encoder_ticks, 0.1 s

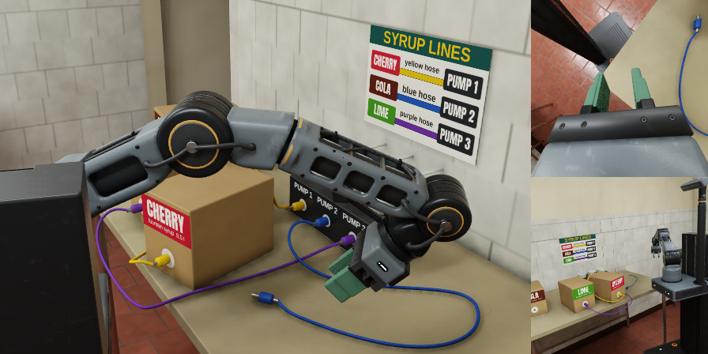R joints 109 54 58 7 111 8, -77 -452 267, 33 60 -72, 88 -47 2, 36. Torso joints 579. Base. Camera -779 -160 751, 89 -22 -39, -24 -97 0
3293,2663,2712,2128,3307,2137,36,579,0,0,2048

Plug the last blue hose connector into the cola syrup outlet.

3293,2663,2711,2128,3307,2137,36,579,63,0,2042
